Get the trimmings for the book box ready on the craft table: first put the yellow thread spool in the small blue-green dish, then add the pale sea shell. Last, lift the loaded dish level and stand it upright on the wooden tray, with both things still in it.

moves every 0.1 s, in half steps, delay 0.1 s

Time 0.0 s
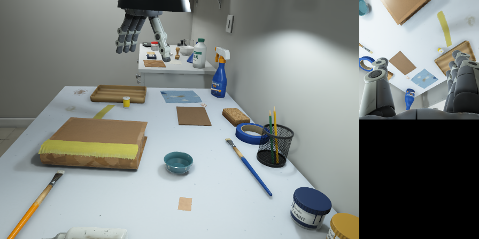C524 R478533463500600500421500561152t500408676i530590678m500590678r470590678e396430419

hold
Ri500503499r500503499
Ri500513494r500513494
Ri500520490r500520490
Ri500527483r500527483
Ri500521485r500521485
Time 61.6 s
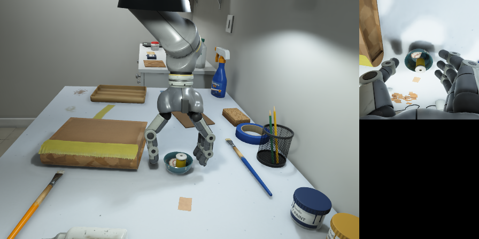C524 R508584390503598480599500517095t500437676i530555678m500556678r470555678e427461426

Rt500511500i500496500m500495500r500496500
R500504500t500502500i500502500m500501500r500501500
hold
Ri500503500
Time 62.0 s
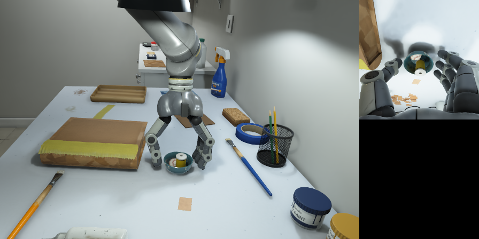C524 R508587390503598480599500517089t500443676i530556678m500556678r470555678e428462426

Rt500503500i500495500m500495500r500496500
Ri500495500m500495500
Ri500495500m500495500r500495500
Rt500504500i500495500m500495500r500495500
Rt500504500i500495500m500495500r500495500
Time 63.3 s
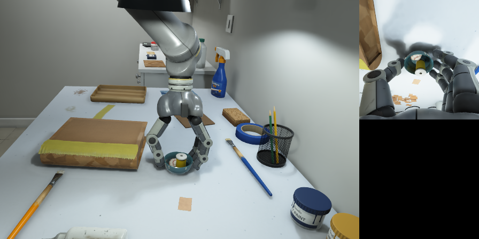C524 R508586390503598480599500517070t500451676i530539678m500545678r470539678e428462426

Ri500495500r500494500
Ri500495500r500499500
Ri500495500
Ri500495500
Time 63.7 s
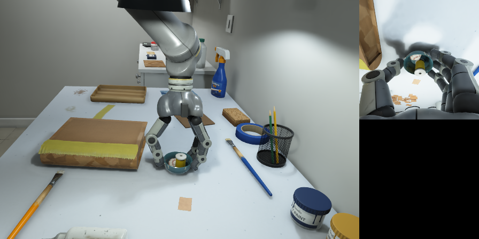C524 R508587390504598480599500517070t500450676i530533678m500544678r470536679e428462426

Ri500495500
Ri500495500
Ri500494500
Rt500503500i500499499m500498499r500498499
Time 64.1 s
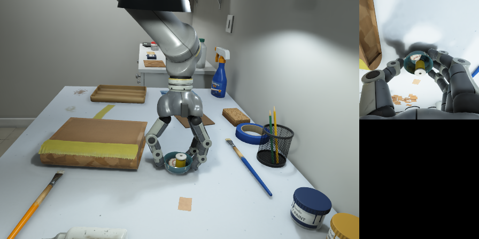C524 R508587390504598480599500517070t500450676i530528678m500544678r470537679e428462426

Rt500508500i500498499m500496500r500495499
Rt500513499i500496498m500494499r500494499
Ri500494498
Rt500513498i500493498m500493499r500492498
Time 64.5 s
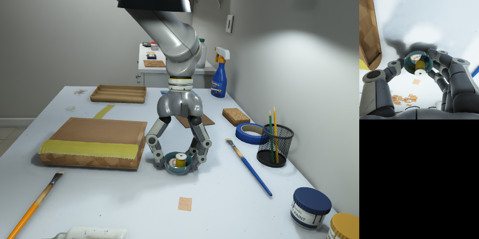C524 R508587390503598480599500517067t500452676i530527678m500543678r470536678e428462426

hold
hold
R499486502r500492499
R499472504
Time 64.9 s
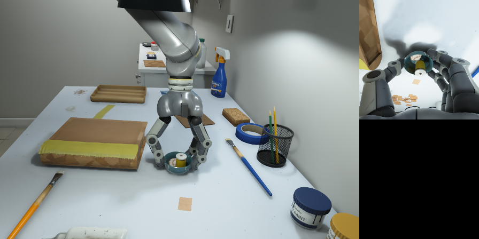C524 R508586390503598480599500517067t500453676i530527678m500543678r470535678e428461426

R495460507
R493452513
R491444520
R485440531
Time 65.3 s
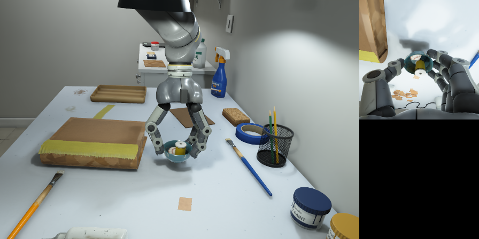C524 R507575393504598480599500517067t500453676i530527678m500543678r470535678e423455427

R478444545
R471454560
R467470571
R462484578
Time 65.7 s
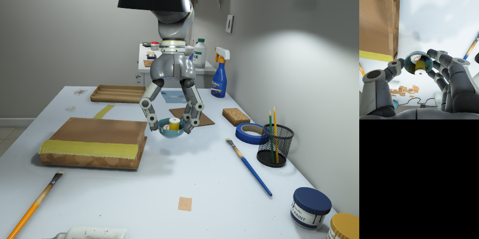C524 R502566403504598480599499517067t500453676i530527678m500543678r470535678e416450430

R462494580
R462498580
R460500579
R462500580
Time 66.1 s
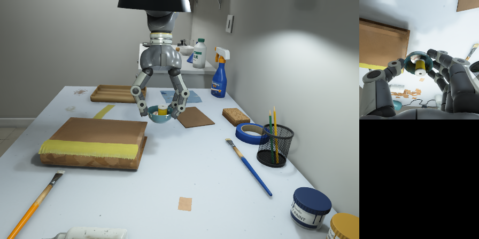C524 R492565423504598480599499517067t500453676i530527678m500543678r470535678e405445439

R462500580e466498537
R462500580
R462500580
R462500580
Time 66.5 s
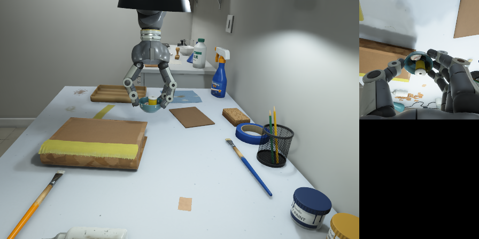C524 R485565438504598480599500517067t500453676i530527678m500543678r470535678e400445445

R462500580
R462500580
R462498580
R460498579
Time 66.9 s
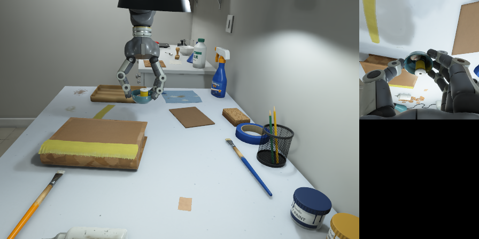C524 R475565458504598479599500517067t500453676i530527678m500543678r470535678e391445452

R462500580
R462500580
R462500580
R462500580
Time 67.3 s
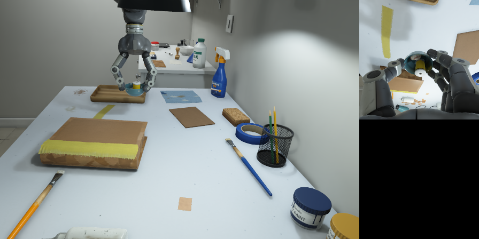C524 R467565473504598479599500517067t500453676i530527678m500543678r470535678e386446456

R462500580
R462500580
R462498580
R460500579e477522530
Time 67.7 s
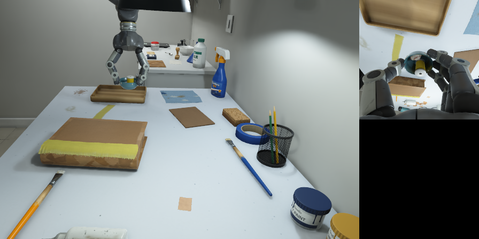C524 R459565491504598479599500516067t500453676i530527678m500543678r470535678e381449462

R462502580e476526532
R462506578
R464512572
R469518565
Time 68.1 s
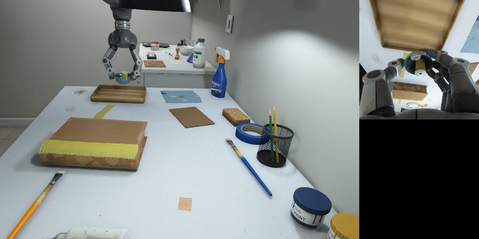C524 R449566510504598479599500517067t500453676i530527678m500543678r470535678e376456470

R475526555
R480532540i500495499m500492499
R487532525
R492526516
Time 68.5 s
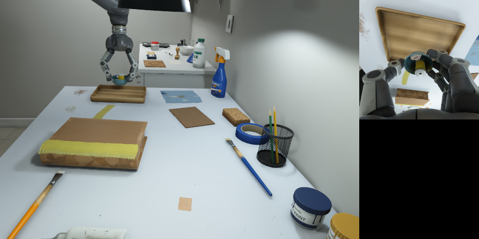C524 R445573519503598479599500517067t500453676i530527678m500543678r470535678e375463475

R495516507
hold
hold
R500498500
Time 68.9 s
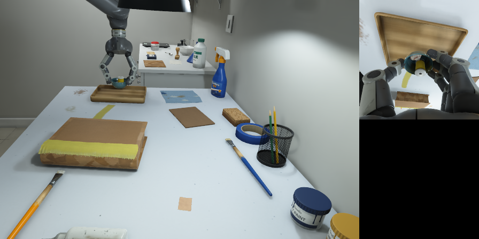C524 R444575520504598480599500517067t500453676i530527678m500543678r470535678e375464475

R500502500
R500510500
R500520500
R500528500
R500530500
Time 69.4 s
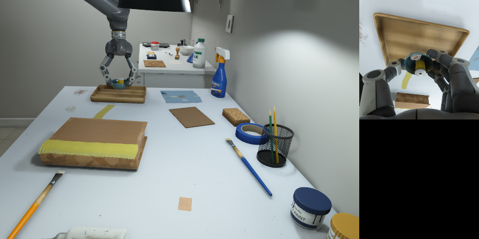C524 R444578520503598480599500517067t500453676i530527678m500543678r470535678e376466476

R500526500
R501522498
R503518499
R500514500
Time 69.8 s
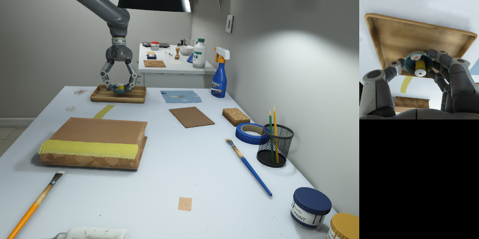C524 R444583520503598479599500517067t500453676i530527678m500543678r470535678e377468477

R500506500
hold
hold
R500500500t500506499i500497499m500496499r500496499
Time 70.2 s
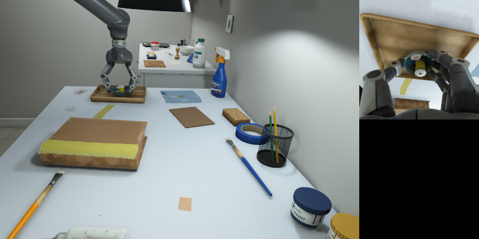C524 R444585520503598480599500517067t500453676i530527678m500543678r470535678e377469478

Rt500500499i500499500m500499500r500499500
Rt500499500i500502500m500502500r500502500
Rt500498500i500503500m500503500r500503500
Rt500497500i500505500m500504500r500504500
Rt500492500i500513500m500508500r500512500
Rt500484500i500524501m500515500r500520500
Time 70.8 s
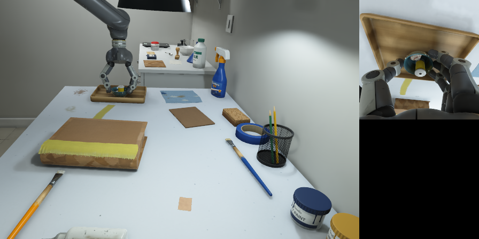C524 R444585520503598480599500517074t500449675i530532678m500546678r470539678e377469478

Rt500489500i500524500m500510500
Rt500496500r500509499
Rt500502500i500507499
R500496500t500502500
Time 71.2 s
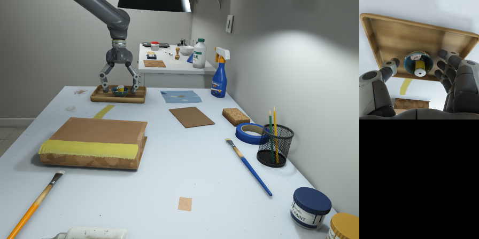C524 R444585520503598480599500517096t500438676i530555678m500557678r470557678e377469478

R500492500
R500482500
R501472498
R501458498
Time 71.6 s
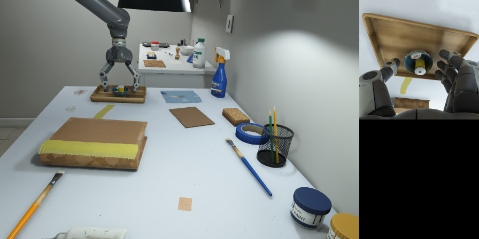C524 R444583520504598480599500517094t500440676i530558678m500557678r470557678e377468477

R500444500
R499430502
R500422500
R500422500
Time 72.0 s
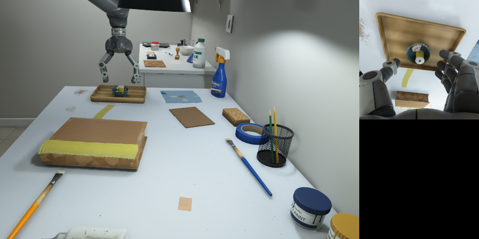C524 R444569520504598480599500517094t500440676i530558678m500557678r470557678e375460473

R500424500
R500434500
R500446500
R500464500
